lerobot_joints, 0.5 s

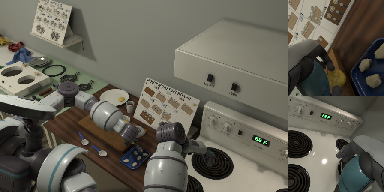R joints 109 122 -55 131 -100 92 -121, 341 -639 328, -1 0 -100, 63 -78 0, 119, tips 21 -14 152, 30 130 154, 6 130 155. L joints 116 -2 -101 102 48 -105 76, 617 -203 52, 14 50 -85, -96 27 0, 25, tips 24 -27 133, 25 -89 135, 9 -55 82. Torso joints 454. Camera -456 -780 1248, 74 34 -58, 41 -91 -1
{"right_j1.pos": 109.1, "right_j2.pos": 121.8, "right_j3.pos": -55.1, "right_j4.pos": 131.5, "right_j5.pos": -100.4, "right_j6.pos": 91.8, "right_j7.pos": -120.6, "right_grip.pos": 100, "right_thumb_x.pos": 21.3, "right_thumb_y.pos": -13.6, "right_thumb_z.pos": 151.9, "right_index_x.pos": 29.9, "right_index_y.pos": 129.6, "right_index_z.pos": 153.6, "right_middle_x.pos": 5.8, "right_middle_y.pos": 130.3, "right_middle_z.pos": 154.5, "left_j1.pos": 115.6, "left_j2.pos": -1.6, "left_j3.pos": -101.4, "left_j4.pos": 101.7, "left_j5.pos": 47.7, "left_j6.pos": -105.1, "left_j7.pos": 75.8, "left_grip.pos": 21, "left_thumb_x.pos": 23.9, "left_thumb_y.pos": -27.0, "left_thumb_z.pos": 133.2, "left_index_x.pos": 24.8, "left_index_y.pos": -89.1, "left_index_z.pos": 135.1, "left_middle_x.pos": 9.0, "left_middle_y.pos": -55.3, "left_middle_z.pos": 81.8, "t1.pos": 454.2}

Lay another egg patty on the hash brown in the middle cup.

{"right_j1.pos": 109.0, "right_j2.pos": 121.7, "right_j3.pos": -55.0, "right_j4.pos": 131.6, "right_j5.pos": -100.4, "right_j6.pos": 91.9, "right_j7.pos": -120.5, "right_grip.pos": 100, "right_thumb_x.pos": 21.2, "right_thumb_y.pos": -13.5, "right_thumb_z.pos": 151.9, "right_index_x.pos": 30.0, "right_index_y.pos": 129.5, "right_index_z.pos": 153.6, "right_middle_x.pos": 5.7, "right_middle_y.pos": 130.2, "right_middle_z.pos": 154.5, "left_j1.pos": 115.0, "left_j2.pos": 0.4, "left_j3.pos": -99.9, "left_j4.pos": 103.3, "left_j5.pos": 47.8, "left_j6.pos": -103.8, "left_j7.pos": 76.3, "left_grip.pos": 8, "left_thumb_x.pos": 24.1, "left_thumb_y.pos": -29.2, "left_thumb_z.pos": 132.8, "left_index_x.pos": 24.9, "left_index_y.pos": -86.2, "left_index_z.pos": 134.7, "left_middle_x.pos": 8.9, "left_middle_y.pos": -54.9, "left_middle_z.pos": 82.4, "t1.pos": 454.4}
